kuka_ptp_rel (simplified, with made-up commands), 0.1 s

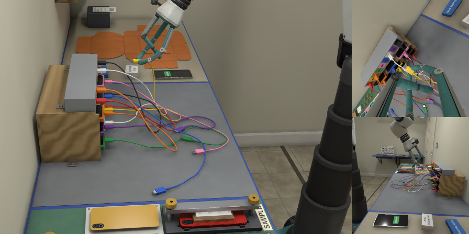R joints 82 84 -95 118 -127 57 58, 519 -408 1049, 56 -12 -82, -80 17 -57, 39, tips 0 53 154, 12 2 199, -12 3 199. Torso joints 517. Base. Camera 1068 762 1596, -44 -74 -50, -87 48 5

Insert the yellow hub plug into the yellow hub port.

PTP_REL {A1 1.27, A2 -1.19, A3 -1.45, A4 -0.69, A5 0.89, A6 -1.24, A7 -1.78}
GRIP(23.9)
